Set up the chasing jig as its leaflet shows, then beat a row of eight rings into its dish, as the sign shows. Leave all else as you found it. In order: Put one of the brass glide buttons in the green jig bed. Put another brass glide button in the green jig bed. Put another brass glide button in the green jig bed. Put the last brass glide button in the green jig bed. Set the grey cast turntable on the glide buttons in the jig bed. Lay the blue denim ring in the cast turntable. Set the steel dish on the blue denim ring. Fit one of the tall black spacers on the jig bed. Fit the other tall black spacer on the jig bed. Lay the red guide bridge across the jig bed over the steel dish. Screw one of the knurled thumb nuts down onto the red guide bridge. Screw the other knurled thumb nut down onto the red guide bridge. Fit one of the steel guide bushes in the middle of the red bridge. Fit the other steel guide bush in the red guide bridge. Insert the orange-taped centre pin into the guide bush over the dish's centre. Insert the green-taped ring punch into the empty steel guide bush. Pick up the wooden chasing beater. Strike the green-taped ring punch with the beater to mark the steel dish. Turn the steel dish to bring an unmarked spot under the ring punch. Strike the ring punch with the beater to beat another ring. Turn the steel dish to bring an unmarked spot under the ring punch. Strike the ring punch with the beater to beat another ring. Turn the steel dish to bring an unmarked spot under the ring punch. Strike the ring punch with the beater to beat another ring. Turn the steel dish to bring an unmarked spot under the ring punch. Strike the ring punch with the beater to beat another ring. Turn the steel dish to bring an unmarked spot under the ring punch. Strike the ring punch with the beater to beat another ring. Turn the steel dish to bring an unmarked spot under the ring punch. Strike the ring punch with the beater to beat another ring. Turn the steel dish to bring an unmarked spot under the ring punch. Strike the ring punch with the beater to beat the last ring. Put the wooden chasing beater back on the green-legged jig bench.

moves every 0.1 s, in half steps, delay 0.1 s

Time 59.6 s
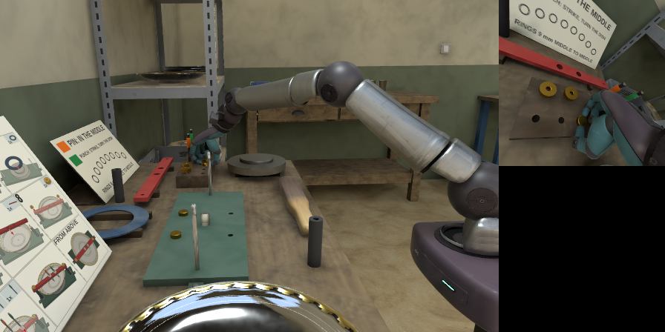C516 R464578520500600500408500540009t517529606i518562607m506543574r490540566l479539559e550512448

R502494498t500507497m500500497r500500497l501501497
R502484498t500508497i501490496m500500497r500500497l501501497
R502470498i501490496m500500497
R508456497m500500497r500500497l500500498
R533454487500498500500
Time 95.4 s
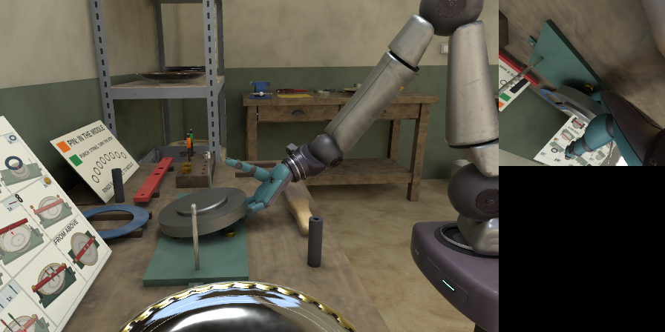C516 R488563431406476474477597493096t515493624i521609623m504608625r487607621l472603603e589477418

R528492500508490471500i500495502
R516492503513490463500i499495502m500498500
R510494501515490459500i499495502
R508498499517490458500i499494502
R510504499517488458500
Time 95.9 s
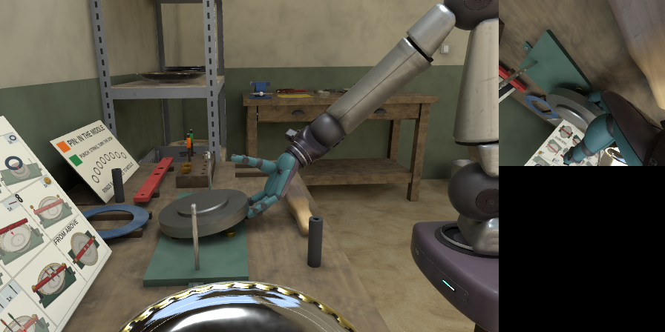C516 R492563431406499466500600499096t515488623i521609623m504606625r487607621l473602604e598475415

R516510499517488460500i500492503
R522514498517488462500
R524502500515488467500i500490504
R524486498515488469500i499490503
R514466499514488471500
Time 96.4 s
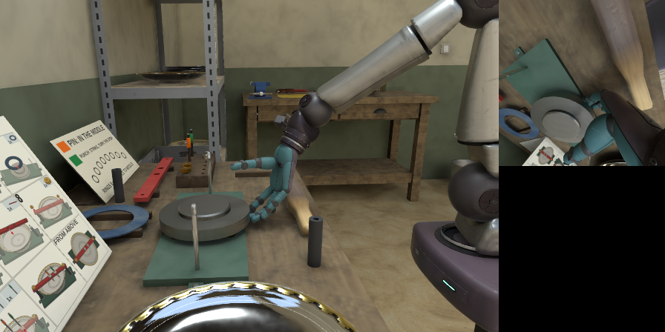C516 R496566430413529460526596512096t515488623i521606624m504607625r487607621l473602603e601475413

R506458498514488473500
R498454498512488475500i500504499
R496458498512490479500i501506498
R498470500i501505498
hold
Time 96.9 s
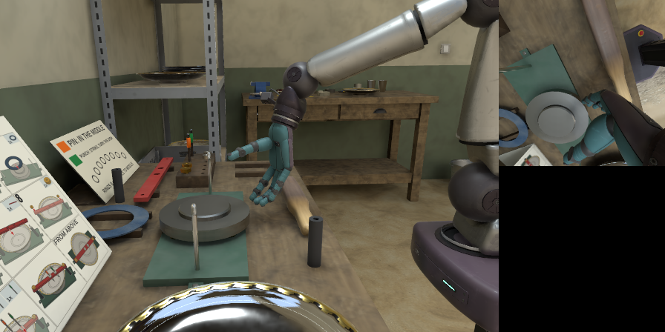C516 R497558429424548457542588524096t515488623i521603625m504606625r487607621l473602603e602474412

Ri500502500
hold
hold
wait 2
R502502500
hold
